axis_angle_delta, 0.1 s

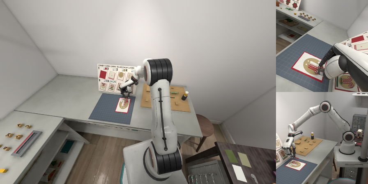R 615 78 880, -22 8 -97, 43 90 -2, 0, tips 22 49 177, 24 77 178, 9 64 89, -14 61 80, -31 59 73. Base. Camera 19 134 1566, 66 -20 -72, -29 -96 0

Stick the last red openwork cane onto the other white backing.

position: 1.3 3.6 -2.4; rotation: 0.39 -0.71 -0.58 1.7; gripper: 0.0; thumb: 0.0 1.0 -0.3; index: 0.1 -0.9 -0.3; middle: 0.0 0.0 0.0; ring: 0.0 0.0 -0.1; little: 0.1 0.0 0.1
base: 0.0 0.0 0.0
